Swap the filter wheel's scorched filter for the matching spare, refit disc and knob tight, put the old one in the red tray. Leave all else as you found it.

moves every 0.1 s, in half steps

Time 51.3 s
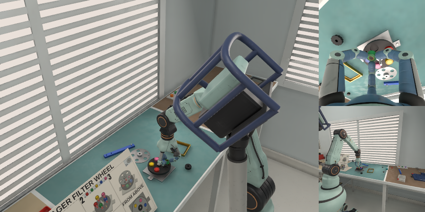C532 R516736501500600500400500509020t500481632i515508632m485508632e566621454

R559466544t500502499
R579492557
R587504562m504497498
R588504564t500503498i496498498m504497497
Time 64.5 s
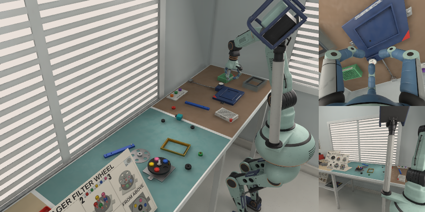C532 R631726701500600500400500508036t500474632i523513633m477513633e661622630

R397504499
R395504498
R395504498
R397504499
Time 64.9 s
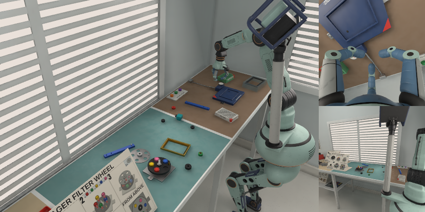C532 R608726700500600500400500508036t500474632i523513633m477513633e652627635

R397504499
R397506499
R397506499
R397506499
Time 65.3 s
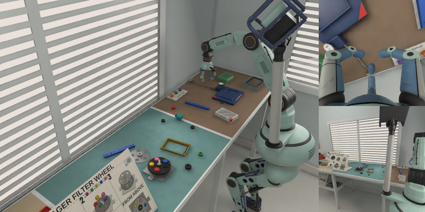C532 R589727700500600500400500508036t500474632i523513633m477513633e641635640

R397504499
R397504499
R397506499502500502500
R397506499
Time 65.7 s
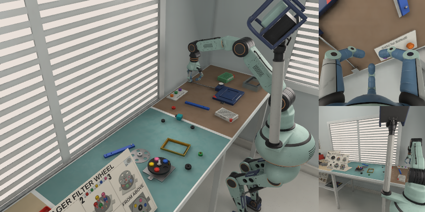C532 R564728700500600500400500508036t500474632i523513633m477513633e628648644

R399508499503500506500
R401516499505500509500
R411530498507500509500
R428544498507500509500
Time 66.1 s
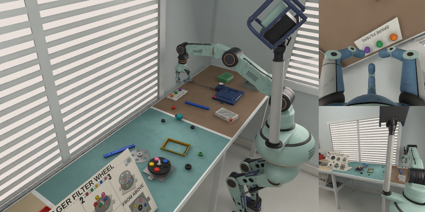C532 R543732699496600503400496508036t500474632i523513633m477513633e615665646

R458542500
R482534502
R496520501
hold
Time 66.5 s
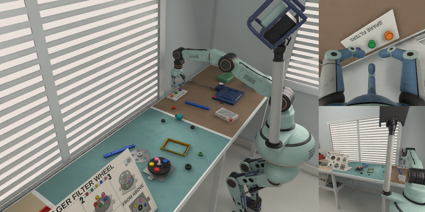C532 R537739699494600505401494508036t500474632i523513633m477513633e612672647

hold
hold
R501520496498500498500
R501540492497500496500
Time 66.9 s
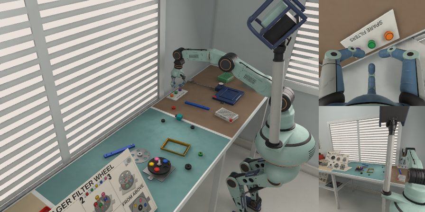C532 R537740699494600504401494508036t500474632i523513633m477513633e612672647

R501548492497500496500
R501546494497500496500
R500538498
R500528500
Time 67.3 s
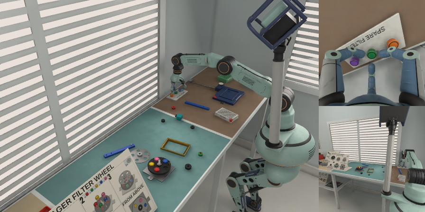C532 R537750698497600502400497508036t500474632i523513633m477513633e610677648

R500514500
hold
hold
Rt500506500i495497499m505498500
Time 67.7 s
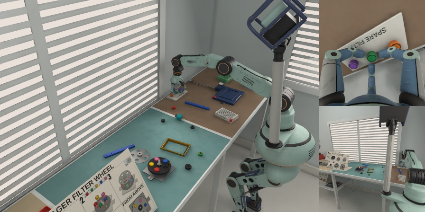C532 R537752698497600502400497508036t500474632i522513633m477513633e610678648

hold
Rt500506500i495497500
Rt500503500i496498500m504497500
Rt500502500i496498500m504497500
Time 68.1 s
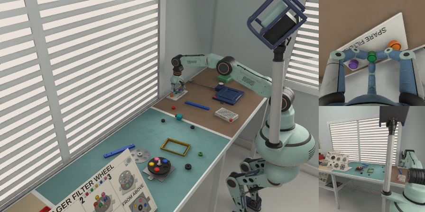C532 R537752698497600502400497508024t500481633i517510633m482510633e610678648

Rt500503500i495498500m504497500
Rt500499500i499500500m501500500
Rt500501499i497498498m503499498
Rt500502498i496497496m505498496
hold
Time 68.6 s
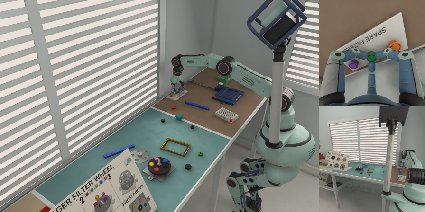C532 R537752698497600502400497508020t500481632i515509632m485509632e610678648

Rt500503499i495498498m505497498
hold
Rm504497498
R500500500t500503498
R502486500
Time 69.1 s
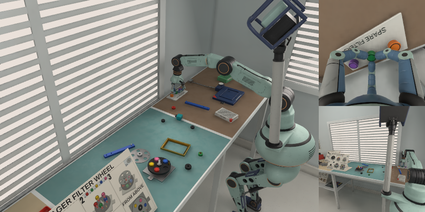C532 R537751698497600502400497508019t500482632i515509632m485508632e610678648

R502468498i496498498m504498498
R505442495t500502499i497498499m503498499
R513424490i497498498
R535420480m503498498
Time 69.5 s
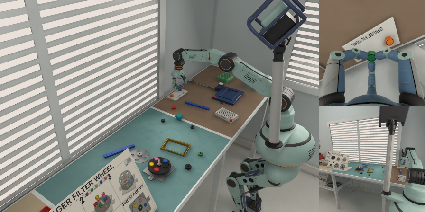C532 R539738696497600502400497508019t500482632i515509633m485508633e612671646

R559430469
R580454460
R593482456m504498498
R597494454t500503498i496498497m504498497
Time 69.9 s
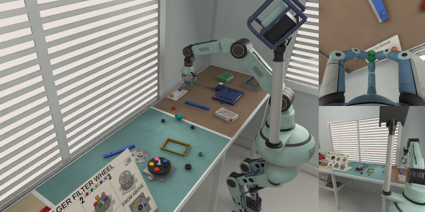C532 R554731689496600503400496508019t500482632i515508633m485508633e625646639

R599496453
R599496453
R599496453
R597498452
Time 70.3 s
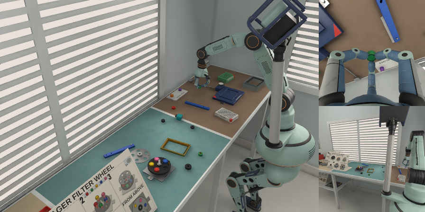C532 R575730678496600503400496508019t500482632i514509632m485508633e641630630

R597498454
R593496456
R584496461
R560498472
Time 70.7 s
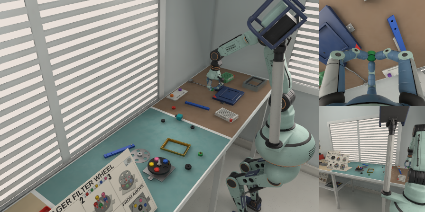C532 R595729669496600503400496508019t500482632i514509632m485508633e655621621

R539500481
R519500490
hold
R500500500498500498500
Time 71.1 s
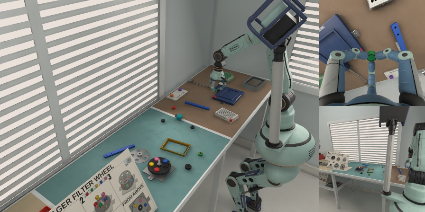C532 R601729666497600502400497508019t500482632i514509632m485508633e658619618

hold
hold
B499501500
B495504500
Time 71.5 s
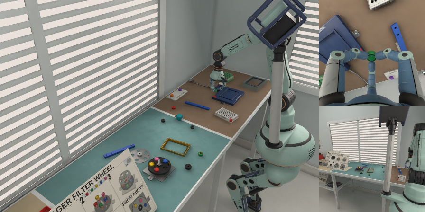C532 R601729666498600502400497508019t500482632i514509632m485508633e658619619

B487510500
B477517500
B469524500
B462529500
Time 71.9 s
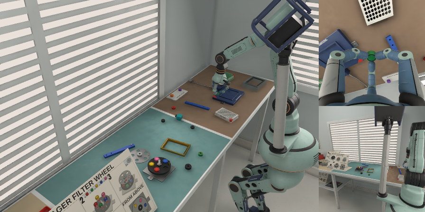C532 R603729653498600501400497508019t500482632i514509632m485508633e660619608

B458533501
B456534501
B456534500
R500500500 B459531500
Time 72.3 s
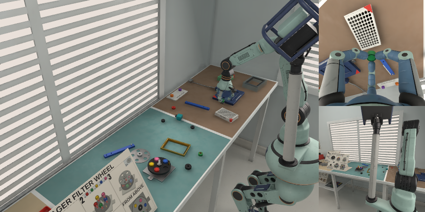C532 R607729632498600502400497508019t500482632i514509632m485508633e664619585

B465527500
B471523500
B478517500
B487510500
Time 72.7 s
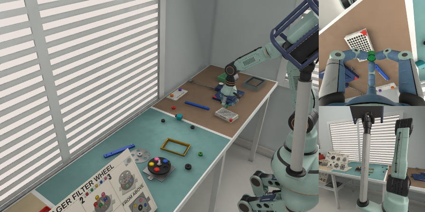C532 R609729615497600502400497508019t500482632i514509632m485508633e666619568

hold
B500501500
Ri497497498 B501503500
B500507500
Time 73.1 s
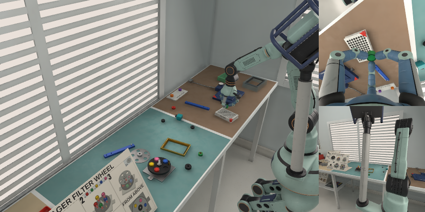C532 R609729614497600502400497508019t500482632i515508632m485508632e666619567

B499510500
B499512500
B499514500
B499516500
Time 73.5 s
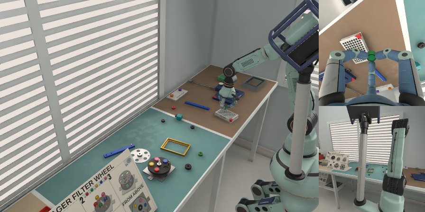C532 R606729611497600502400497508019t500482632i515508633m485508632e663619563

B499518500
B499520500
B498522500
B498524500
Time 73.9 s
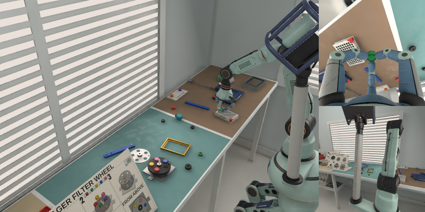C532 R600729603497600502400497508019t500482632i515508633m485508632e658619556

B499526500
B499528500
B499530500
B498531500
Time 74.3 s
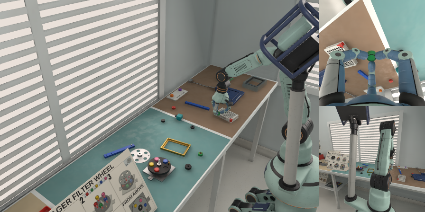C532 R592729593497600502400497508019t500482632i515508633m485508632e650619547

B498532500
B498534500
Rm503497498 B499536500
B499537500
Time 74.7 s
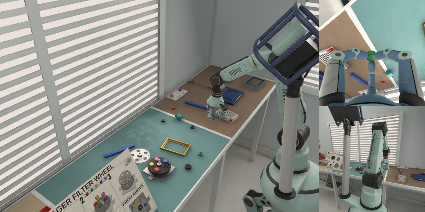C532 R584729583497600502400497508019t500482632i515508633m485508632e641619536

B498537500
B498538500
B498539499
B498540499
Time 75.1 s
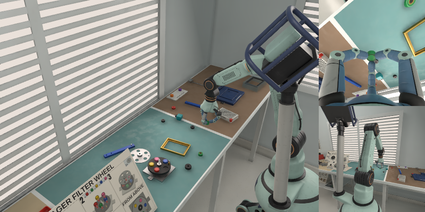C532 R572729569497600502400497508019t500482632i515508633m485508632e630619523

B498540500
B498540500
B498541500
B498541500
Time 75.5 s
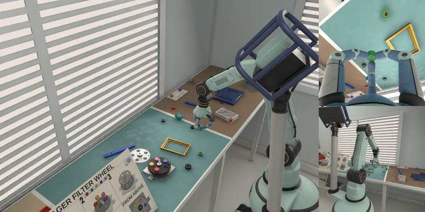C532 R561729555497600502400497508019t500482632i515508633m485508632e619619509

B498541500
B498540500
B498539500
B498539500
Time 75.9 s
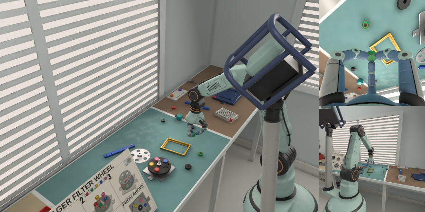C532 R551729544497600502400497508019t500482632i515508633m485508632e608619496

B498538500
B498538500
B498537500
B498536500
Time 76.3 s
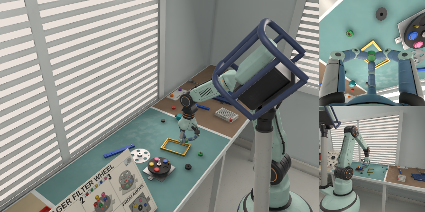C532 R540729531498600502400497508019t500482632i515508633m485508632e597619483

B498535499
Rt500504497 B498533499
B499532500
B499530500
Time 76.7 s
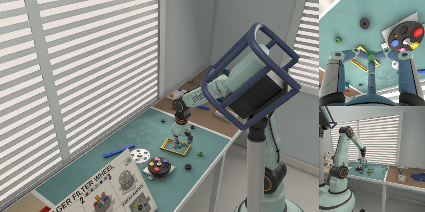C532 R530729519497600502400497508019t500482632i515508633m485508632e588619472

B499528500
B498526500
B498525500
B499523500
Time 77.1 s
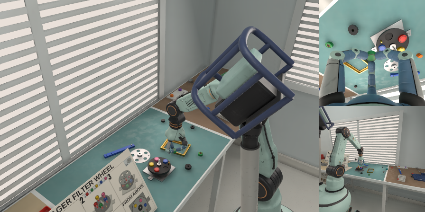C532 R524729511497600502400497508019t500482632i515508633m485508632e581619463

B499521500
B499519500
B499516500
B500514500
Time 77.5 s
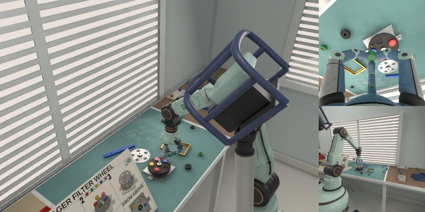C532 R518729504498600502400497508019t500482632i515508633m485508632e575619457

B500512500
B500510500
B499507500
B499504500
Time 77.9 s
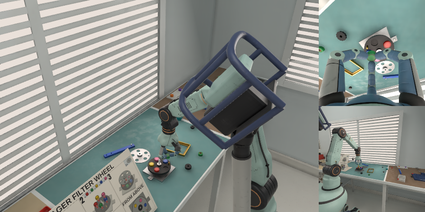C532 R515729501498600502400497508019t500482632i515508633m485508632e572619454

hold
hold
R494516497
R491532491
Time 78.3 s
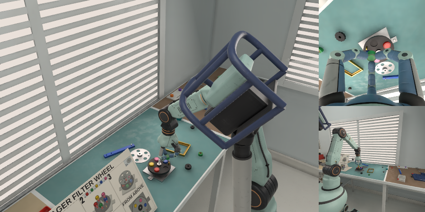C532 R515732500498600502400497508019t500482632i515508633m485508632e572619454

R489544490
R493548493
R497542496
R500532498
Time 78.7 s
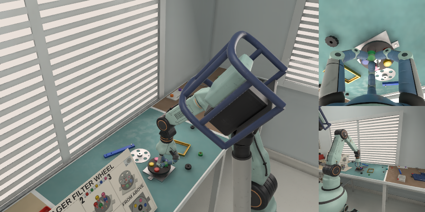C532 R513741499498600502400498508019t500482632i515508633m485508632e567622457

R500516500
hold
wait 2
R502502500
R502508498
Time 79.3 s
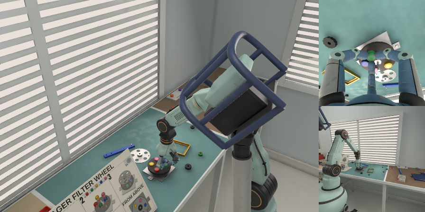C532 R513742499497600502400497508019t500482632i515508633m485508632e566622458

R500512498
R500510498
R500508500
R500508500
